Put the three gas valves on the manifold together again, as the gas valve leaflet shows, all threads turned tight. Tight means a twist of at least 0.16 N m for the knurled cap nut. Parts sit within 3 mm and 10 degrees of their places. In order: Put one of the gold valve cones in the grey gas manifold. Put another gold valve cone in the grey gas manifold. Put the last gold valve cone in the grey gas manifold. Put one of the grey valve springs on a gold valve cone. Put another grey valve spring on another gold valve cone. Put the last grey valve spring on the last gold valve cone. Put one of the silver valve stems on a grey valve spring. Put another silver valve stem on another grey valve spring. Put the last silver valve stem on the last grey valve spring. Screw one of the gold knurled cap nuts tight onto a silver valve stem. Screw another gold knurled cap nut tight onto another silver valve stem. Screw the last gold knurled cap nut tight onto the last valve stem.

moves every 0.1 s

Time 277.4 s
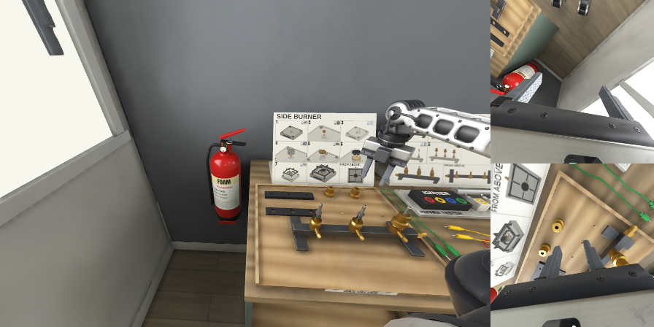C532 R603586362499600499570500429041e611531291 L428497305500600500412500453110e428473239 E471532

R500535527501462499500
R500528519501475499500
R500519511501489499500
R501509504
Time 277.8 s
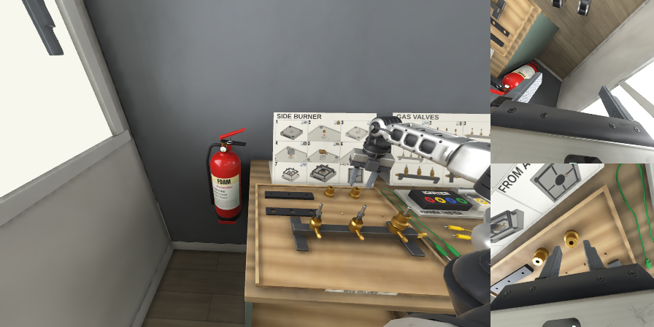C532 R603598371500600500592500460041e606539299 L428497305500600500412500453110e428473239 E471532

hold
hold
hold
hold
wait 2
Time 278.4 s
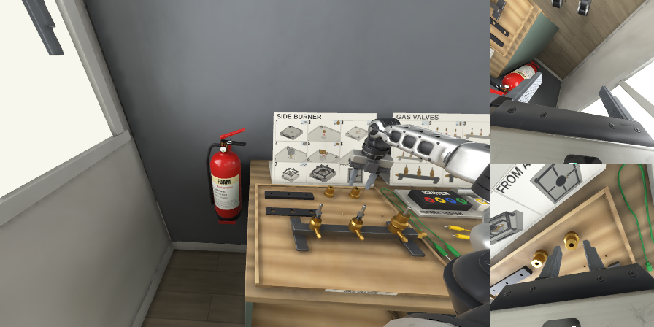C532 R603599371500600500592500461041e606539299 L428497305500600500412500453110e428473240 E471532

R499505501
R499510501
R499514500
R500515500
